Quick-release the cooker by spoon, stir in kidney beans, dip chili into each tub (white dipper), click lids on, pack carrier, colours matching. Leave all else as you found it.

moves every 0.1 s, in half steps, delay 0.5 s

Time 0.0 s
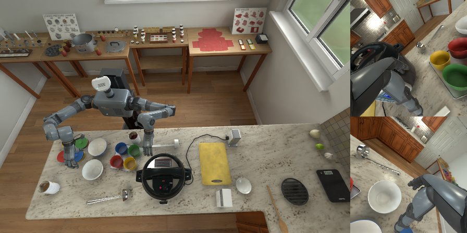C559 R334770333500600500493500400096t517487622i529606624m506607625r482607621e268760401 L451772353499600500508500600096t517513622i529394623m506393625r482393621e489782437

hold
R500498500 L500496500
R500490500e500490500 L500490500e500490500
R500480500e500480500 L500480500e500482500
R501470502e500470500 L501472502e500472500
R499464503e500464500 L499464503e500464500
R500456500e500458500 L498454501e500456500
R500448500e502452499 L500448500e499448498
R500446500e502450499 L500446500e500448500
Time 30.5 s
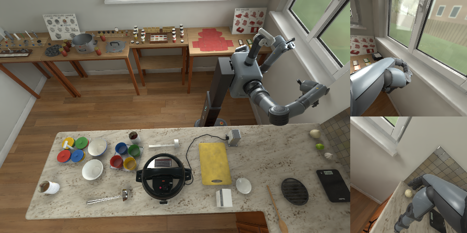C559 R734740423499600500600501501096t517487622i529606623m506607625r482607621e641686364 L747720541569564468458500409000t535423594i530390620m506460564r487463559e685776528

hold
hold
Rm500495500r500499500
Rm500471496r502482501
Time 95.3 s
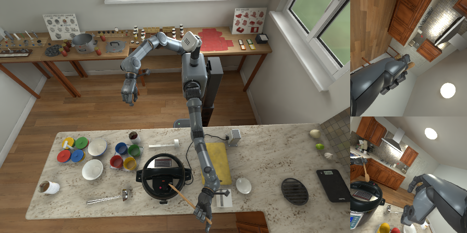C559 R442682385501588453478454414021t517520608i526572609m506544575r487540566e474670509 L528710245457421456527443577000t557401577i525454557m506456553r486458547e540763371

Lt506503501
hold
L496502501
hold
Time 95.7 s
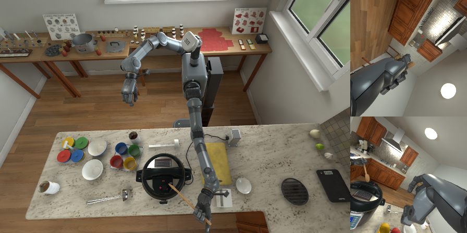C559 R442682384501588453478454414021t517520608i526572609m506544575r487540566e474670509 L527711244457421456528442577000t560402578i525454557m506456553r486458547e540763370

L498502505500496500500
L507502519500488500500
L516502532500478500500
L520502542500472500500
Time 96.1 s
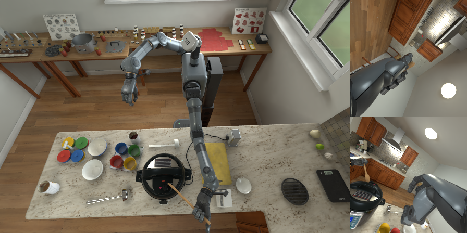C559 R442682384501588453478454414021t517520608i526572609m506544575r487540566e474670509 L527711245457421456528442577000t566405579i525454557m506456553r486458547e539763371

L517500545498472501500
L515500546498472501500
L514502544498470501500
L513502544501470502500
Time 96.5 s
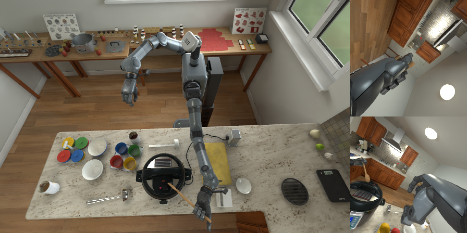C559 R442682384501588453478454414021t517520608i526572609m506544575r487540566e474670509 L529711247459421454523442578000t566405579i525454557m506456553r486458547e539765372

L511502545501472502500
L509502546498472501500
L507502547498470501500
L505502547498470501500
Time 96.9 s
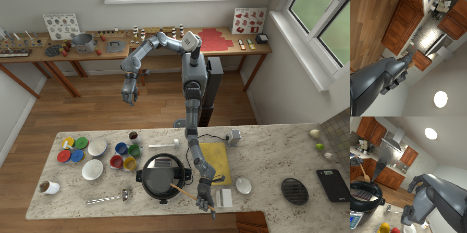C559 R442682385501588453478454414021t517520608i526572609m506544575r487540566e474670509 L534711256469421447507442581000t566405579i525454557m506456553r486458547e530774380

L502502546498472501500
L500502545500472500500
L496504546500470500500
L490504547498470501500
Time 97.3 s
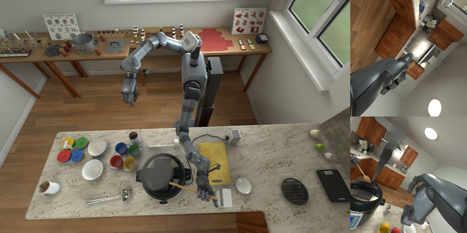C559 R442682385501588453478454414021t517520608i526572609m506544575r487540566e474670509 L537711266480421442491442581000t566405579i525454557m506456553r486458547e514776386

L485504546498472501500
L483502545498472501500
L487502544499470503500
L487504544499470503500
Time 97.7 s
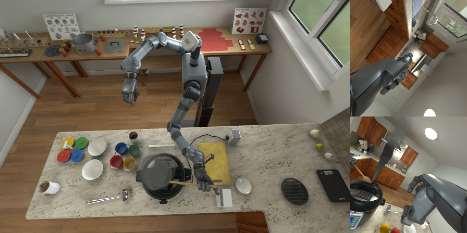C559 R442682385501588453478454414021t517520608i526572609m506544575r487540566e474670509 L539711276492421439475442578000t567405579i525454557m506456553r486458547e497773393

L486502542498472501500
L486504525500482500500
hold
hold
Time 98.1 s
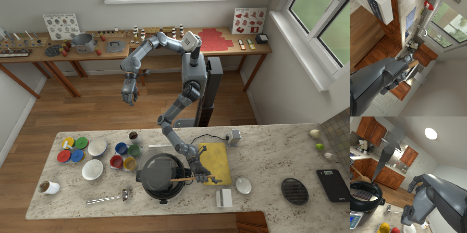C559 R441682385501588453478454414021t517520608i526572609m506544575r487540566e474670509 L538711286503421438460443571000t567405579i525454557m506456553r486458547e480765401

hold
L512492493
L533474492
L552448491t499500500m500498500e519494450
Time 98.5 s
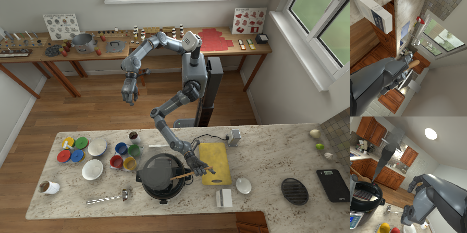C559 R442682385501588452478454414021t517520608i526572609m506544575r487540566e474670509 L537710294513421439450442564000t567405579i525454557m506456553r486458547e468753408

L561428492t498499500i500499499r500499499e524490440
L565422497497502499500t497498500e533498436
R504500500 L561428503498506494500
L549446511495514487500i500499500m500499500r500499502
